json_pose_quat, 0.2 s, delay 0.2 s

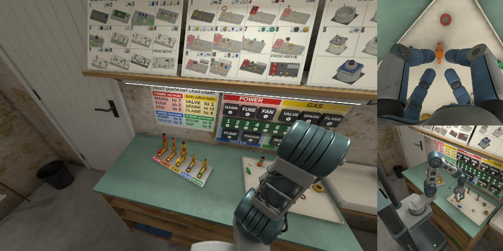R 449 -163 71, -1 1 -100, 100 0 -1, 30, tips 0 -24 157, 24 0 158, 0 25 158, -24 0 158. Base. Camera 25 179 735, 78 15 -61, 19 -98 0
{"arm": {"position": [0.449, -0.163, 0.071], "rotation": [0.006, -0.707, -0.707, -0.001], "gripper": 0.030, "thumb": [0.000, -0.024, 0.157], "index": [0.024, 0.000, 0.158], "middle": [0.000, 0.025, 0.158], "ring": [-0.024, 0.000, 0.158]}, "base": [0.000, 0.000, 0.000]}

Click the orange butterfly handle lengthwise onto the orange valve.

{"arm": {"position": [0.449, -0.166, 0.047], "rotation": [0.002, -0.708, -0.706, 0.001], "thumb": [0.000, -0.025, 0.157], "ring": [-0.025, 0.000, 0.158]}}
